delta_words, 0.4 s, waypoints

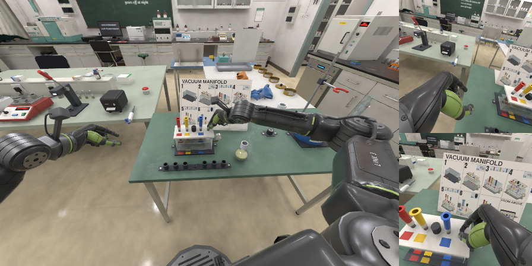R 50 413 511, -51 86 7, 12 -1 99, 0, tips 16 34 124, 17 54 126, 6 45 63, -10 43 56, -22 42 51. L -309 345 353, 59 71 39, 55 0 -84, 20, tips 15 -22 125, 15 -72 126, 6 -44 74, -10 -40 66, -21 -39 60. Base. Head -19 42. Camera 548, 0 67 74, 100 0 0

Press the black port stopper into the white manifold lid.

R left 1 down 4 tipnear 1 tipright 1 close 1t503534483i507467480m500500500r500500500l500500500 L down 1 away 2 tipaway 0 close 1t500500499i499500499m500500500r500500500l500500500 B500500500
